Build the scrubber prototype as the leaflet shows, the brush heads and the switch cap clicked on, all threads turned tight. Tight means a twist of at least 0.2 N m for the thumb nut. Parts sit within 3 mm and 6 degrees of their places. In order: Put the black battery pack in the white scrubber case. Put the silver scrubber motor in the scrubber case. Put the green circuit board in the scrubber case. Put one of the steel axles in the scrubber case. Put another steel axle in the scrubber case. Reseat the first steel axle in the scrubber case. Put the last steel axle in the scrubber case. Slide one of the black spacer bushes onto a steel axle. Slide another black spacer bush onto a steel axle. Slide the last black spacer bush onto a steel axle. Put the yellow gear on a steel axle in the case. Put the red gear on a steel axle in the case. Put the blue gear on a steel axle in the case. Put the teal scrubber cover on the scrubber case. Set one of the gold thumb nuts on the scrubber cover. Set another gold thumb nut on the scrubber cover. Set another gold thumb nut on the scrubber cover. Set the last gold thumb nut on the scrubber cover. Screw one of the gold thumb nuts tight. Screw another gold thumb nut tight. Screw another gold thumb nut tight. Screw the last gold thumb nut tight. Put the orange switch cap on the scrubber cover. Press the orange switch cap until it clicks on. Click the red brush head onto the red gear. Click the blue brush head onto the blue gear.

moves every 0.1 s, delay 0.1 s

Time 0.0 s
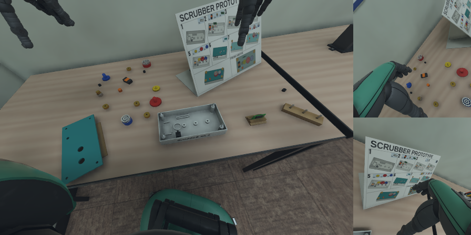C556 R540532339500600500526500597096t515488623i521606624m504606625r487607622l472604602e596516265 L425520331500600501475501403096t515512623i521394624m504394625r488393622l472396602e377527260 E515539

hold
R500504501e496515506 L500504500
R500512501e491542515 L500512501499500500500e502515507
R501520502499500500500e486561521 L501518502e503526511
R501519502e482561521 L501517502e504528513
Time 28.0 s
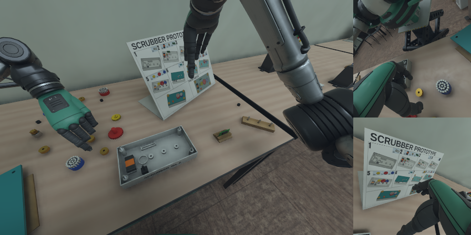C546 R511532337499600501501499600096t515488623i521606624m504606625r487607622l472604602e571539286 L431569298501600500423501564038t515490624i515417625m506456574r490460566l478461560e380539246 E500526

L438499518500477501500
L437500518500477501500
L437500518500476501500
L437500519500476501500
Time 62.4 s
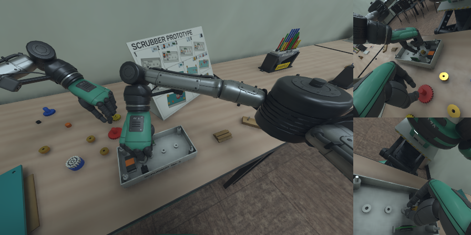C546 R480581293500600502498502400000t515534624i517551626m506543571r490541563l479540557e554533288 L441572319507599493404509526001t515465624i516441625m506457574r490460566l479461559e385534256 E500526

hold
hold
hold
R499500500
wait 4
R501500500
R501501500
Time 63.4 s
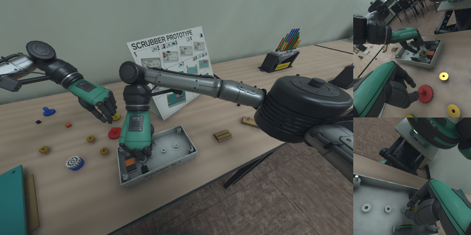C546 R480581293500600502498502400000t515534624i517551626m506543571r490541563l479540557e554533288 L441572319507599493404509526001t515465624i516441625m506457574r490460566l479461559e385534256 E500526

R500502500
R500502499
R500502499
R500503500
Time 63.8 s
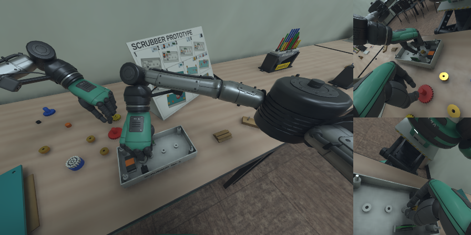C546 R480581293500600502498502400000t515534624i517551626m506543571r490541563l479540557e554534288 L441572319507599493404509526001t515465624i516441625m506457574r490460566l479461559e385534256 E500526

R500503500
R501503499
R501502499
hold
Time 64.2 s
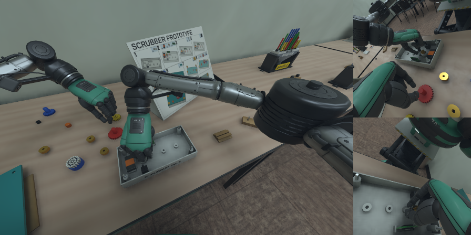C546 R480583293500600502498502400000t515534624i517551626m506543571r490541563l479540557e554534288 L441572319507599493404509526001t515465624i516441625m506457574r490460566l479461559e385534256 E500526

hold
Rm500500499r500500499
R500499500499500500500t500501500i500499500m500500499r500500499
R500499500498500500500t500499500i500501500m500500501r500500501
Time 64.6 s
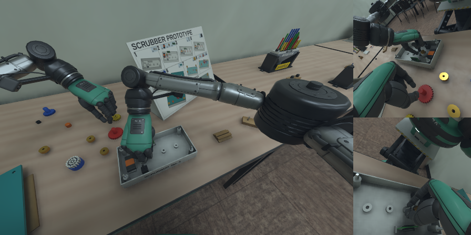C546 R480583293500600502498502400000t515534624i517551626m506543571r490541563l479540557e554534288 L441572319507599493404509526001t515465624i516441625m506457574r490460566l479461559e385534256 E500526

R500497500498500500500t500498500i500501500m500500501r500500501e499497500
R502484501498501500500t500498500i500502500e502491501
R508471503498503500500t500498500i499505500e508487501
R527472510498509500500t501495500i499511500e531490499
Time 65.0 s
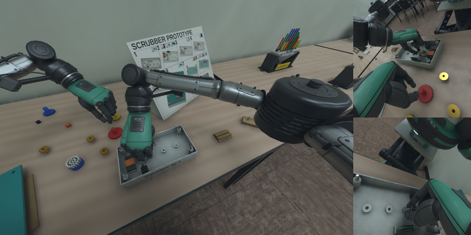C546 R481580293500600499498499400001t515531625i518550625m506543571r490541563l479540557e554533288 L441572318507599493404509526001t515465624i516441625m506457574r490460566l479461559e385534256 E500526

R547481516498516500500t501490500i498523500m500500502r500500501l500500501e551494496
R560492520498520500500t500486500i498521499r500500502l500500502e562500491
R562498521498521500500t500491500m500500502e562502486
R562500521498522500500t500498500e558503482
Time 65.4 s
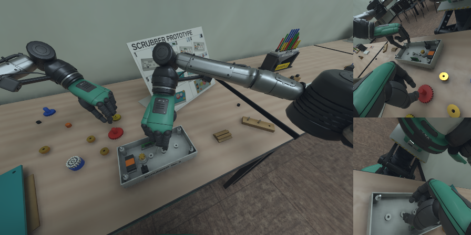C546 R497572299499600496478496402020t515521625i516569625m506543573r490541564l479540558e572530287 L441572319507599493404509526001t515465624i516441625m506457574r490460566l479461559e385534256 E500526

R561500522498522500500t500502500i500501500r500499501e553502478
R561499521499522500500m500500501e548501475
R562500520500521500500e542500474
R562500521500521500500e537500473
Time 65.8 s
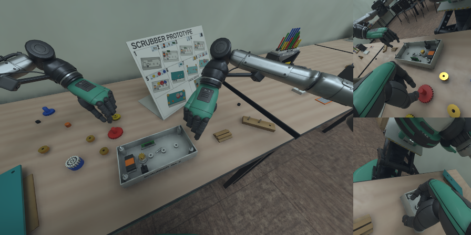C546 R523571307497600495448494415025t515519625i515574625m506543574r491540566l479540559e595531277 L441572318507599493404509526001t515465624i516441625m506457574r490460566l479461559e385534256 E500526

R561500521500521499500e531499474
R561500521500521499500e526499476
R561500521500522499500e522499477
R562500521500522500500e518499480
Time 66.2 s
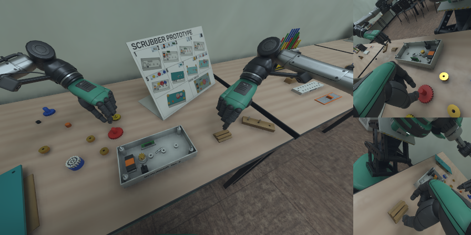C546 R549572316495600496425494434024t515520625i515574625m506543574r491540566l479540559e609531266 L441572319507599493404509526001t515465624i516441625m506457574r490460566l479461559e385534256 E500526

R561500520500521499500e514498483
R556502519500519499500
R547504517500516499500
R531509511500511499500
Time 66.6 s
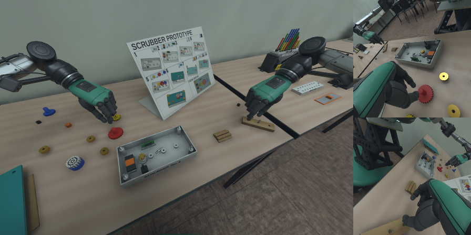C546 R575572325494600497408493461024t515520625i515574625m506543574r491540566l479540559e615531259 L441572319507599493404509526001t515465624i516441625m506457574r490460566l479461559e385534256 E500526

R515513505500506499500
R505512501
R501508500501500500500
hold
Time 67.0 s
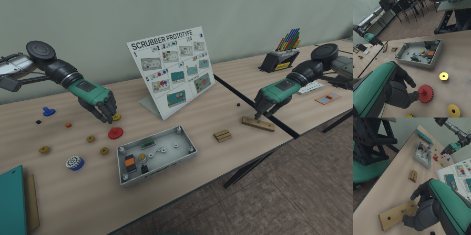C546 R584577328494600497404494471024t515520625i515574625m506543574r491540566l479540559e616532258 L441572319507599493404509526001t515465624i516441625m506457574r490460566l479461559e385534256 E500526

R499501500
hold
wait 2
R502504499t500506500i500496500
R503509500
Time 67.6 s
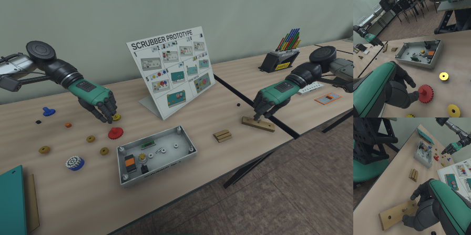C546 R583578328494600498405494471024t515520625i515574625m506543574r491540566l479540559e616533258 L441572319507599493404509526001t515465624i516441625m506457574r490460566l479461559e385534256 E500526

R502511500t500506500i500496500
R500509500t500505500i500496500
R500505500t500505500i500496500
R500502500t500505500i500496500
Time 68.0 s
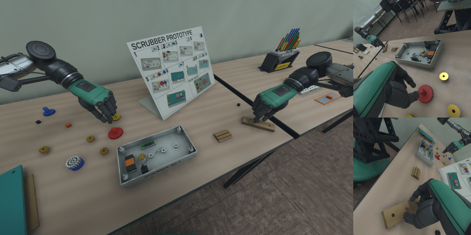C546 R584582328494600498405494471015t515527625i515570625m506543574r491540566l479540559e616534258 L441572319507599493404509526001t515465624i516441625m506457574r490460566l479461559e385534256 E500526

Rt500505500i500496500
Rt500505500i500495500
Rt500505500i500495500
Rt499505500i500495500
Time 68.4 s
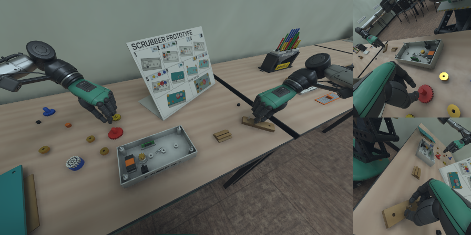C546 R584583328494600498405494471006t516533625i516564625m506543574r491540566l479540559e616534258 L441572319507599493404509526001t515465624i516441625m506457574r490460566l479461559e385534256 E500526

Rt499505500i500495500
Rt500505500i501495500
Rt500506500i500495500
Rt500502499i500496500
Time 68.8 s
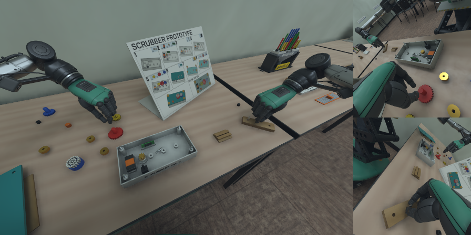C546 R584583328494600498405494471000t515539625i516558626m506543574r491540566l479540559e616534258 L441572319507599493404509526001t515465624i516441625m506457574r490460566l479461559e385534256 E500526

R500497499t500504498i500497498m500500499r500500499
R499484499i501497498m500500498r500501498l500500499
R494469498500498500500m500500497l500500498e500488501
R476465492500492500500r499501498e498486504
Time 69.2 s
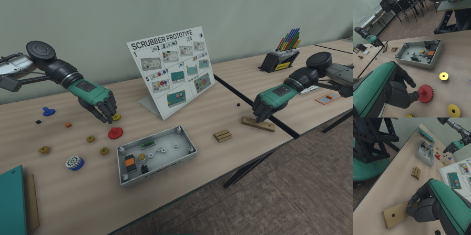C546 R584580328494600498405494471000t515540624i516557625m506543574r491540565l479540559e616534258 L441572319507599493404509526001t515465624i516441625m506457574r490460566l479461559e385534256 E500526

R457471486500485500500
R444483482500480500500
R439493480500479500500
R437499479499478500500e483500519
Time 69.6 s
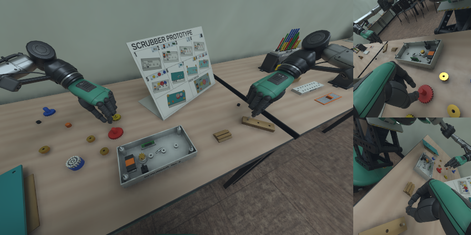C546 R569568323495600498412494453000t515540624i516558625m506543571r490541563l478540557e614530261 L441572319507599493404509526001t515465624i516441625m506457574r490460566l479461559e385534256 E500526

R437500479499478501500e479498522
R437500479500478501500e474499525
R437499478500478501500e470501526
R437499478500478501500e464501527
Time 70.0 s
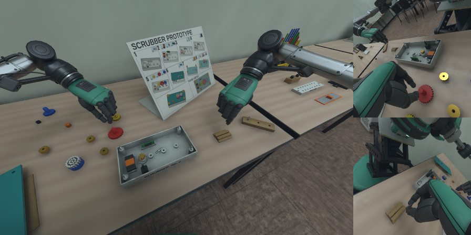C546 R542568315496600496431494428000t515540624i516558625m506543571r490541563l478540557e605530270 L441572319507599493404509526001t515465624i516441625m506457574r490460566l479461559e385534256 E500526

R437499479500479500500e459500527
R437499479500479500500e453499526
R437500479500478501500e447500524
R437499479500478501500e442499520
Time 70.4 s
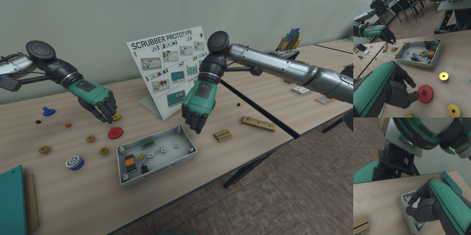C546 R515568305498600495457494410000t515540624i516558625m506543571r490541563l478540557e588529281 L441572318507599493404509526001t515465624i516441625m506457574r490460566l479461559e385534256 E500526

R438500479500479501500e438498516
R442502480500480501500e439499510
R449505483500483501500e444501504
R467510489500489500500e462503500
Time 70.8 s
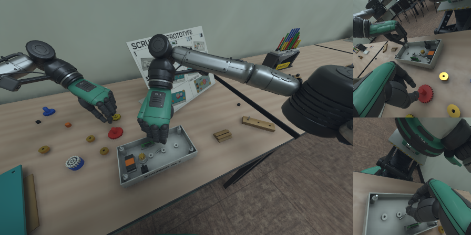C546 R490569297500600494487494401000t515540624i516558625m506543571r490541563l478540557e563529288 L441572318507599493404509526001t515465624i516441625m506457574r490460566l479461559e385534256 E500526

R484514494500494500500t502504499m500500499r500500499l501500499
R496513498
R499508500
R500504500
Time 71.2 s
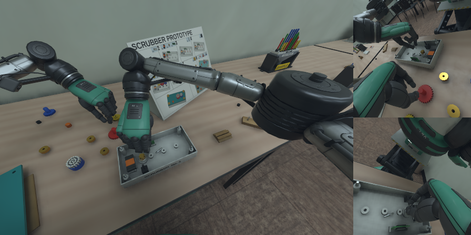C546 R480574294501600493499493400000t516540624i516558625m506543571r490541563l479540556e551531288 L441572319507599493404509526001t515465624i516441625m506457574r490460566l479461559e385534256 E500526

hold
hold
Rt500503499
hold
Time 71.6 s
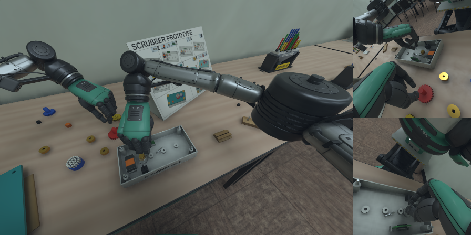C546 R480575294500600494499494400000t516540624i516558625m506543571r490541562l479540556e552532288 L441572319507599493404509526001t515465624i516441625m506457574r490460566l479461559e385534256 E500526

hold
R500506500
R500512501
R500513501
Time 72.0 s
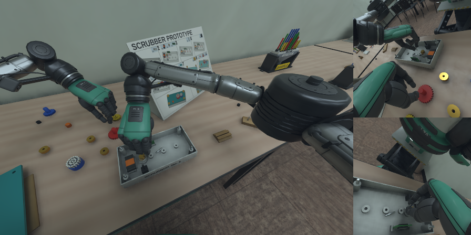C546 R480577294500600494498494400000t516540624i516558625m506543571r490541562l479540556e552532288 L441572319507599493404509526001t515465624i516441625m506457574r490460566l479461559e385534256 E500526

R500509500
R500506500
R500504500
hold
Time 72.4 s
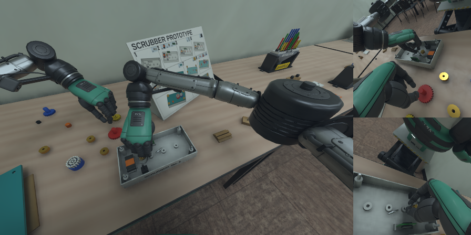C546 R480580294500600494499494400000t516540624i516558625m506543571r490541562l479540556e551535288 L441572319507599493404509526001t515465624i516441625m506457574r490460566l479461559e385534256 E500526

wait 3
R500500500
R500501500
R500502499
R500502499
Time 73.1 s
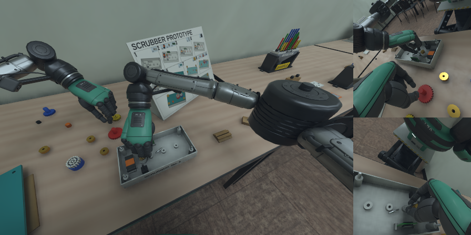C546 R480581295500600494499494400000t516540624i516558625m506543571r490541562l479540556e551535288 L441572319507599493404509526001t515465624i516441625m506457574r490460566l479461559e385534256 E500526

R500502500
R500502500
R500503500
R500503500
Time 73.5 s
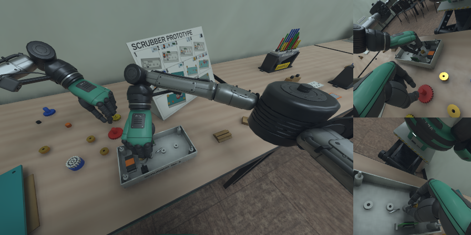C546 R480582294500600494499494400000t516540624i516558625m506543571r490541562l479540556e551536288 L441572319507599493404509526001t515465624i516441625m506457574r490460566l479461559e385534256 E500526

R500502500
hold
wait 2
Rt500502500i500498500
Rt500501500i500499500
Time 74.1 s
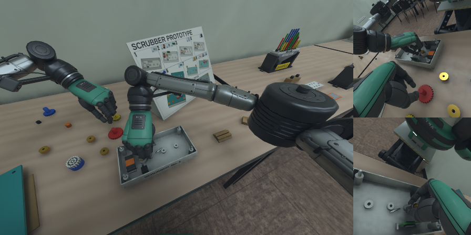C546 R480583295500600494499494400000t516540624i516558625m506543571r490541562l479540556e551536288 L441572319507599493404509526001t515465624i516441625m506457574r490460566l479461559e385534256 E500526

Rt500499500i500501500
Rt500498500i500502500
Rt500497500i500503500
Rt500497500i499503500
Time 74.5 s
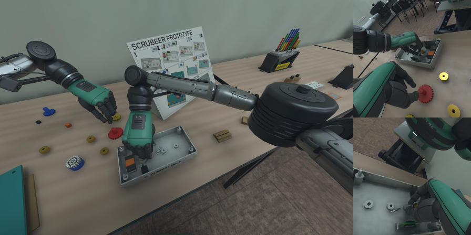C546 R480583295500600494499494400000t515538625i516559626m506543571r490541562l479540556e551536288 L441572319507599493404509526001t515465624i516441625m506457574r490460566l479461559e385534256 E500526

Rt500494500i499503500m500500502r500500502l500500501
Ri500501500l500500502
Rm500500502r500500502
Rm500500502r500500502l500500502
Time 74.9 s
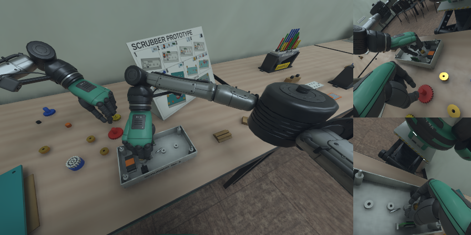C546 R480583295500600494499494400005t515533625i516562625m506543572r490541564l479540557e551536288 L441572319507599493404509526001t515465624i516441625m506457574r490460566l479461559e385534256 E500526

hold
Ri499500500
R500493499e501493501
R500481500
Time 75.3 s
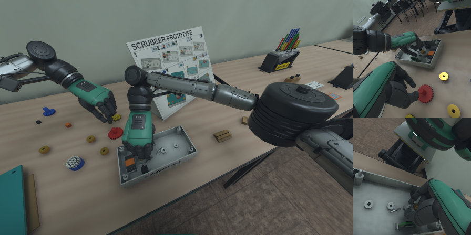C546 R480583295500600494499494400006t515532625i516562626m506543574r490541566l478540559e551536288 L441572319507599493404509526001t515465624i516441625m506457574r490460566l479461559e385534256 E500526

R500475500
R500477500
R500484499
R500490500
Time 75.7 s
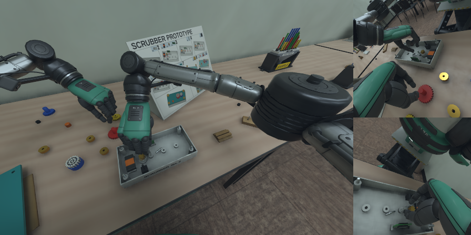C546 R480574294500600494499494400006t515532625i515562626m506543574r490541566l478540559e551531288 L441572318507599493404509526001t515465624i516441625m506457574r490460566l479461559e385534256 E500526

R500495500
R500497500
hold
hold
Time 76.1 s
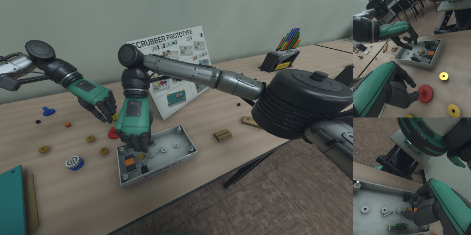C546 R480572294500600494499494400006t515532625i515562626m506543574r490541566l478540559e551530288 L441572318507599493404509526001t515465624i516441625m506457574r490460566l479461559e385534256 E500526

hold
R501500500501508500500t500501500i500499500
R502500500501517500500e520499501
R503500501501526500500
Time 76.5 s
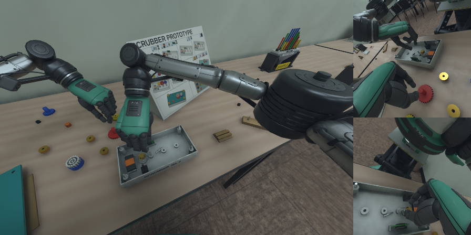C546 R480572294500600495491495401005t515532625i515561626m506543574r490541566l478540559e552530288 L441572318507599493404509526001t515465624i516441625m506457574r490460566l479461559e385534256 E500526

R503499501501531500500
R503499501502533500500e536498497
R503499501502533499500
R503499501501533499500
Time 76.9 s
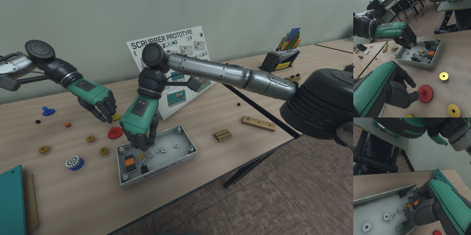C546 R481572295499600497449497414005t515533625i515561626m506543574r490541566l478540559e566530288 L441572318507599493404509526001t515465624i516441625m506457574r490460566l479461559e385534256 E500526

R502500501500534499500e533495492
R502500501501534499500
R503499501501533499500
R503499501501533499500e525485490
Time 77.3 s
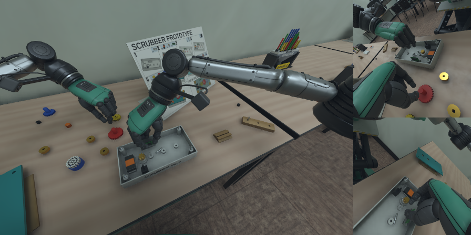C546 R482572296499600499415499448005t515533625i515561626m506543574r490541566l478540559e579528285 L441572319507599493404509526001t515465624i516441625m506457574r490460566l479461559e385534256 E500526

R502500501500534499500
R502500501500534500500
R502500501500534500500e515477490
R502500501500534500500
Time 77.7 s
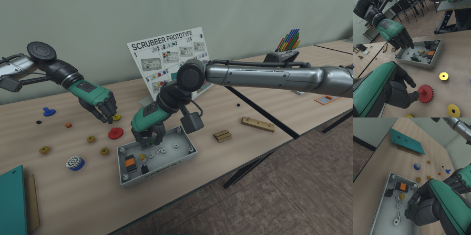C546 R483572297500600500400500494005t515533625i515561626m506543574r490541566l478540559e588522281 L441572319507599493404509526001t515465624i516441625m506457574r490460566l479461559e385534256 E500526

R502501501500534500500
R502501501500533500500
R502501501500533500500e495478496
R502503501500531500500
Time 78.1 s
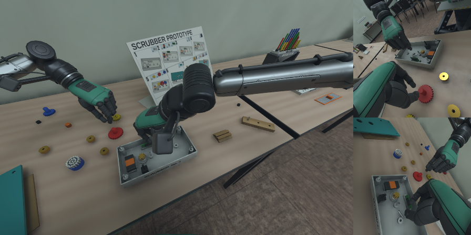C546 R484573298500600500409500541005t515533625i515561626m506543574r490541566l478540559e590511278 L441572319507599493404509526001t515465624i516441625m506457574r490460566l479461559e385534256 E500526

R501504501500527500500
R501508501499519500500
R501509501500511500500
R501509500500505500500
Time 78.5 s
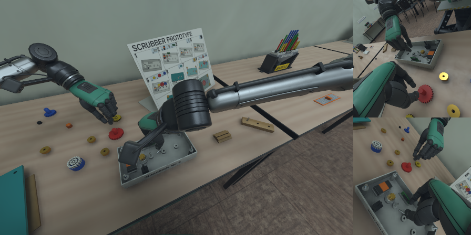C546 R485576298500600500428500569005t515533625i515561626m506543574r490541566l478540559e587508278 L441573319507599493404509526001t515465624i516441625m506457574r490460566l479461559e385534256 E500526

R500506499e498499501
R500504499
hold
hold
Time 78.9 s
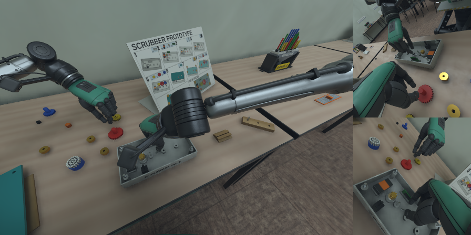C546 R485578298500600500430500571005t515533625i515561626m506543574r490541566l478540559e586508279 L441572319507599493404509526001t515465624i516441625m506457574r490460566l479461559e385534256 E500526

hold
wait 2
R500509500500501500500
R500517499
R500518499500501500500
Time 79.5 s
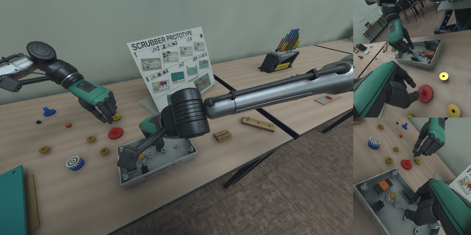C546 R485579298500600500430500571005t515533625i515561626m506543574r490541566l478540559e586509279 L441572319507599493404509526001t515465624i516441625m506457574r490460566l479461559e385534256 E500526

R501514499
R501509499
R500506499
R500503500
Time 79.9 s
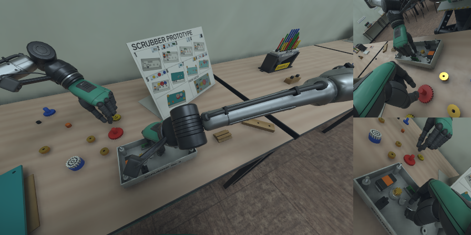C546 R485586298500600500430500572005t515533625i515561626m506543574r490541566l478540559e585512281 L441572319507599493404509526001t515465624i516441625m506457574r490460566l479461559e385534256 E500526

hold
hold
Rt500506500i501495500
hold
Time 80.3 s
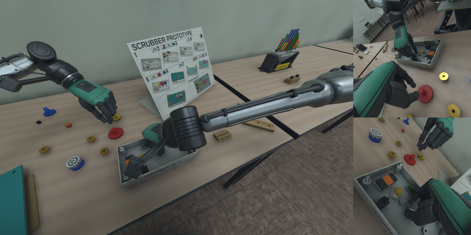C546 R485586298499600500430500572005t515533625i515561626m506543574r490541566l478540559e585513281 L441572319507599493404509526001t515465624i516441625m506457574r490460566l479461559e385534256 E500526

Rt500507500i501494500
Rt500506499i501493499
Rt500505499i501493499
Rt500505498i501494498m500500499
